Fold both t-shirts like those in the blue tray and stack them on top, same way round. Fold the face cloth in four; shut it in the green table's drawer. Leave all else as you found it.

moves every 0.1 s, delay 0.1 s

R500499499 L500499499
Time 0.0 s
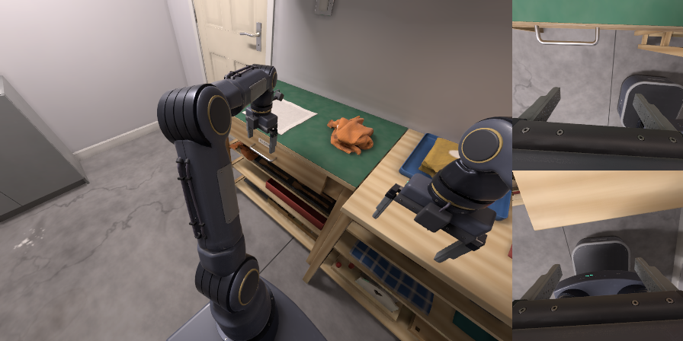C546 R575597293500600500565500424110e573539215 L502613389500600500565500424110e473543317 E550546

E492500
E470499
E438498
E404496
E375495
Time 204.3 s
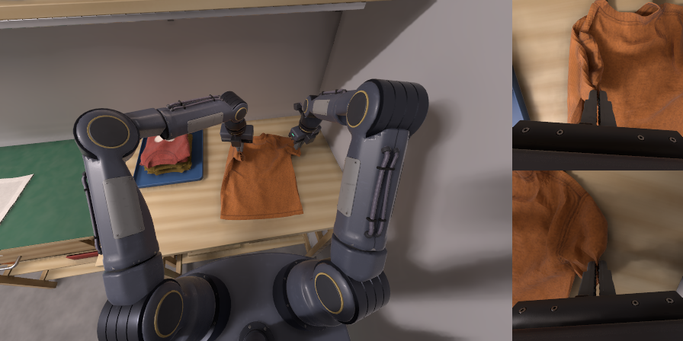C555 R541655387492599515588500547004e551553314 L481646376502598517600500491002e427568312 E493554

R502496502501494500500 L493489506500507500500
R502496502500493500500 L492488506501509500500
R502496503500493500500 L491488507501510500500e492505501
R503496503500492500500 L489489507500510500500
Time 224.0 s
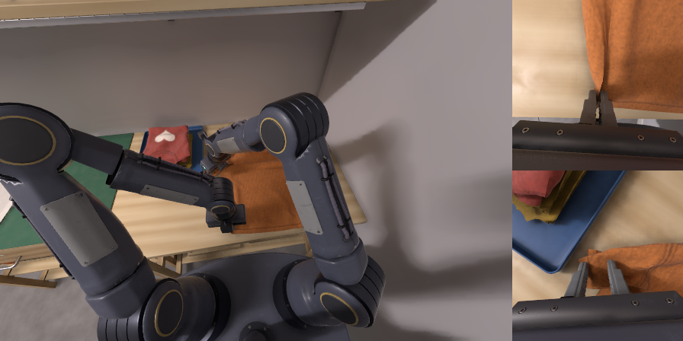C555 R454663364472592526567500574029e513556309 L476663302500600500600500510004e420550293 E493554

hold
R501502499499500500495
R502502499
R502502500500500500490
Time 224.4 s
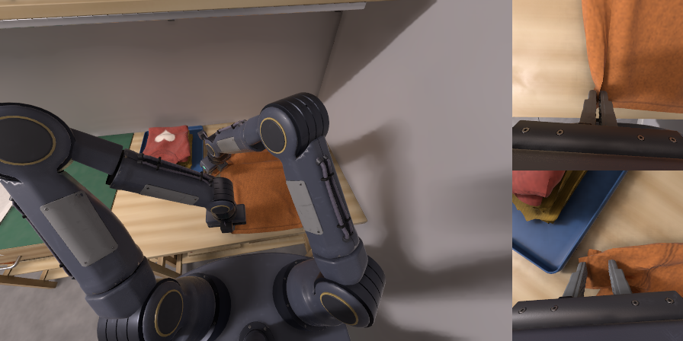C555 R454663364472592526567500574032e513556309 L476663302500600500600499510004e420550293 E493554

R503502501
R502502500499500500494
R503502501
R502503500500500500495
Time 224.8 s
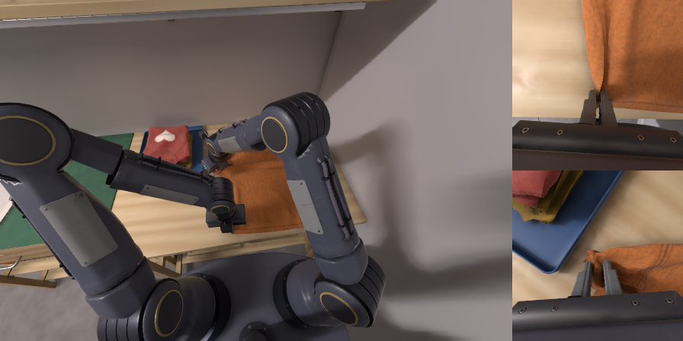C555 R454663365472592526567500574017e514556309 L476663302500600500600499510004e420550293 E493554

R503502501
R503502500500500499494
R503503501499500499494
R503503501
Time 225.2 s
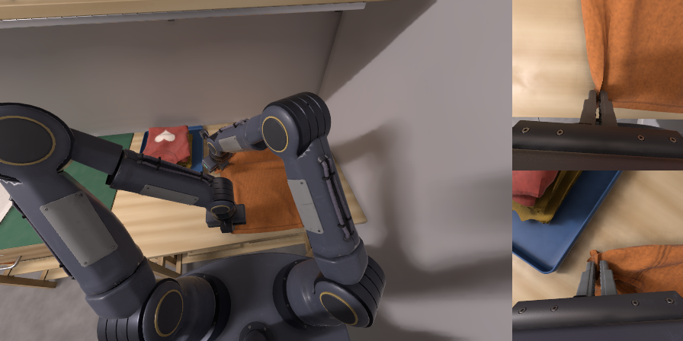C555 R455663365472592526567500574008e514556309 L476663302500600500600499510004e420550293 E493554

R503502501
hold
hold
R503500501500502500500 L501499499500500501500
R505497502499503501500 L502498499500500502500
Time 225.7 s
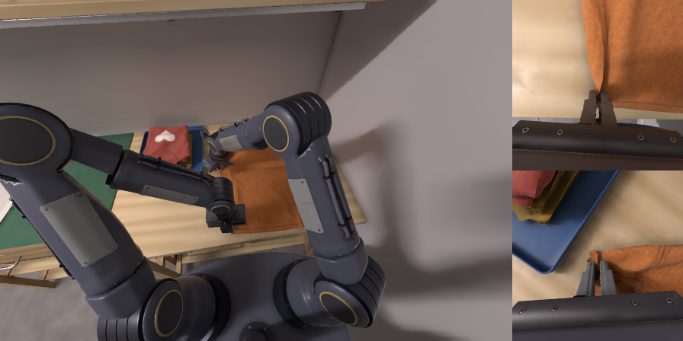C555 R456663366472593525567500574008e514557310 L476663302500600500600499510004e420550293 E493554

R507492503499505501500 L502497500499500503500
R508487505499506501500 L502495500499500503500
R509484505499508502500 L503495499500500504500
R511483506499510502500 L504494499500500505500
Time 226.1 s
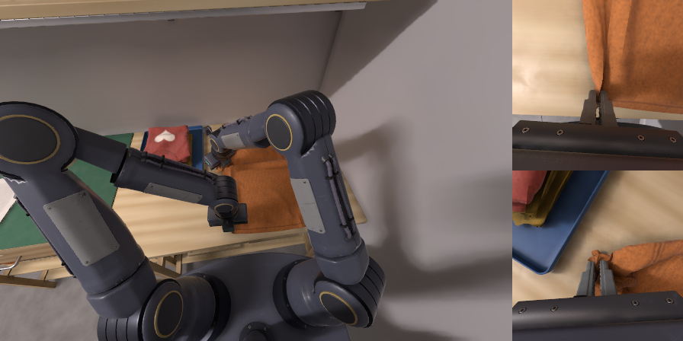C555 R458660367473593526572501570007e516555309 L477661302497600499599503510004e422550293 E493554

R514483506498511502500 L504495499499500506500
R515482506498512503500 L504494499499500506500
R516483505498513503500 L504495500500500506500
R516483504499513503500 L505495499500500506500
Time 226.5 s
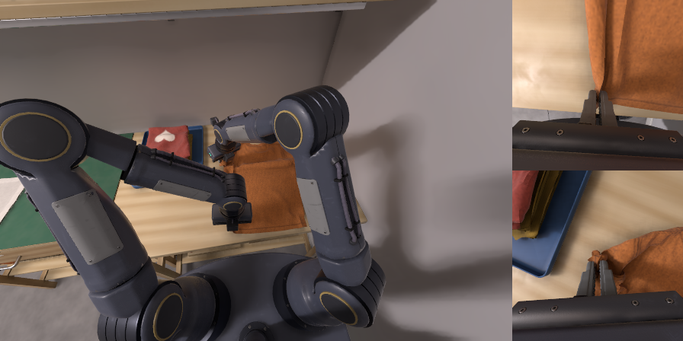C555 R463653370474592528581506558007e519552306 L478659302489599499599511510004e426550295 E493554

R516485504499512503500 L505496499500500506500
R516486504499512504500 L505496500499500506500
R516488503499512504500 L505497500499500507500
R516490503499513503500 L505497500499500507500
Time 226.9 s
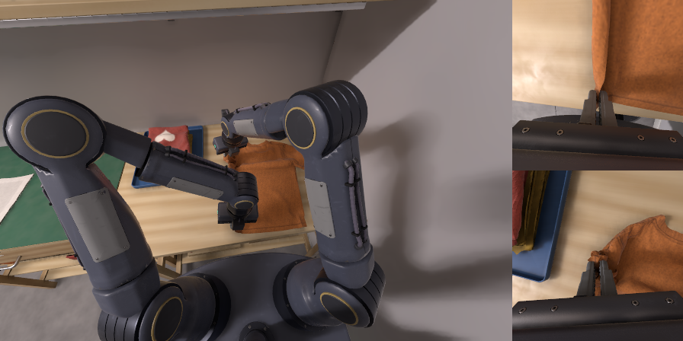C555 R469647372474592531590511542007e523548303 L480658302481598498598519510004e431550297 E493554

R516492503498513503500 L505498500500500506500
R515495501498512503500 L505499499500500506500
R510498501499507502500 L503499499
R503499500500503501500
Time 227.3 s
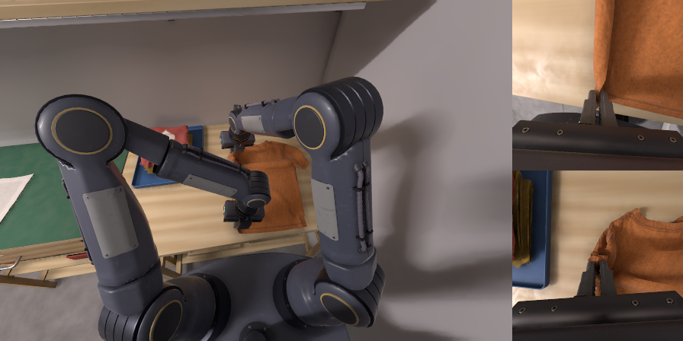C555 R475644373476591533595516527007e525545300 L482657303473596498596527509004e438551300 E493554

hold
hold
hold
R507500500501505502500 L503500500500500503500
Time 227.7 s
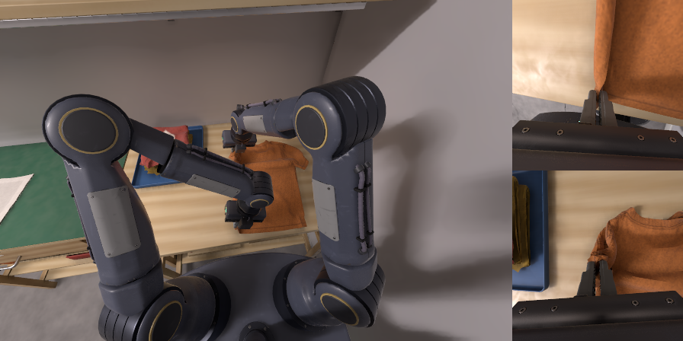C555 R477644374476591533596517523007e525545300 L482657302471596498595529509004e439551300 E493554

R513501500501509504500 L504500500499500505500
R516503500500511505500 L505500499499500506500
R515505501500512506500 L504501499499500506500
R515506501500513506500 L504501499500500507500e516508509
